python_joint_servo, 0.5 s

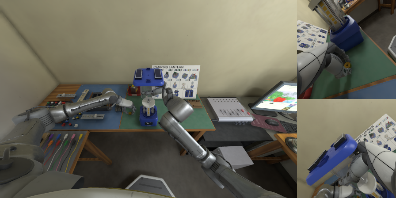R joints 24 12 -44 129 -8 -63 113, 563 75 333, 31 92 -24, 95 -32 0, 88, tips 10 -1 134, 25 103 136, 6 104 135, -11 104 131. L joints 37 56 -53 104 82 -51 -34, 582 228 27, 0 0 -100, -26 96 0, 17, tips 16 -35 134, 26 -68 135, 7 -68 135, -11 -44 64. Torso joints 785. Base. Head 8 46. Camera 136 13 683, 69 9 -72, 14 -99 0
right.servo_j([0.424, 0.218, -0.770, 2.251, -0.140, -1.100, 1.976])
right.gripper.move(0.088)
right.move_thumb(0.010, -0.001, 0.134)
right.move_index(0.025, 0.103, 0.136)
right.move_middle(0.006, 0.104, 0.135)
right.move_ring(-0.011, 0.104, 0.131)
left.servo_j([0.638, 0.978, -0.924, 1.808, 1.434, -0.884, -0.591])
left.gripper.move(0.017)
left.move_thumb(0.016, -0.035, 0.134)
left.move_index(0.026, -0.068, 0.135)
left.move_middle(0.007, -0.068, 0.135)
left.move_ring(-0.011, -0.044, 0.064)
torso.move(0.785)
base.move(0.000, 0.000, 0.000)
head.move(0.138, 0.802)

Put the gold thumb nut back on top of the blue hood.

right.servo_j([0.403, 0.218, -0.775, 2.238, -0.149, -1.068, 1.972])
right.gripper.move(0.073)
right.move_thumb(0.010, 0.023, 0.134)
right.move_index(0.024, 0.092, 0.137)
right.move_middle(0.006, 0.096, 0.135)
right.move_ring(-0.010, 0.100, 0.131)
left.servo_j([0.659, 1.034, -0.894, 1.893, 1.455, -0.919, -0.532])
left.gripper.move(0.002)
left.move_thumb(0.017, -0.048, 0.130)
left.move_index(0.025, -0.061, 0.133)
left.move_middle(0.007, -0.063, 0.132)
left.move_ring(-0.011, -0.047, 0.060)
